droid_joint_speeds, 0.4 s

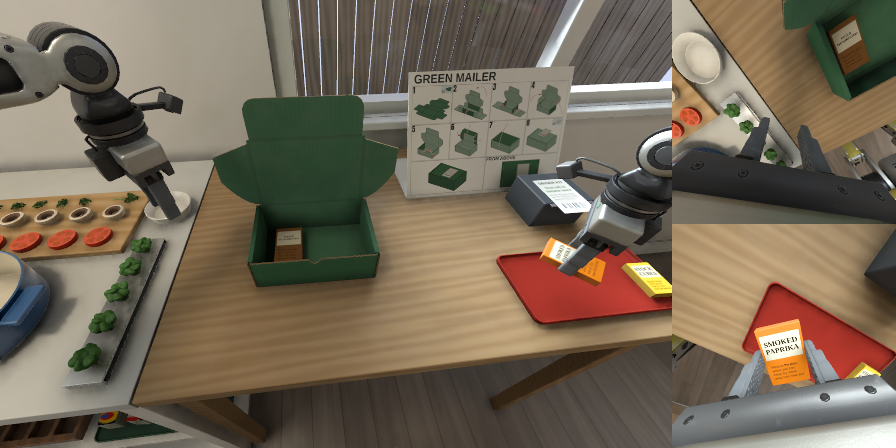R joints 83 88 -92 105 88 -82 -24, 356 -453 97, 0 0 -100, 66 -75 0, 54. L joints 105 46 -105 93 100 -86 -1, 481 230 179, 0 0 -100, -72 -69 0, 40. Torso joints 420. Base. Head -7 46. Camera 120 -10 474, 69 -8 -72, -12 -99 0

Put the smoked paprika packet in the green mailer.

[0.04, -0.22, 0.09, 0.05, 0.01, -0.14, 0.46, 0.54, 0.00, 0.00, 0.00, -0.01, 0.00, 0.00, -0.01, 0.63, 0.000, 0.000, 0.000, 0.000, 0.00, 0.00]
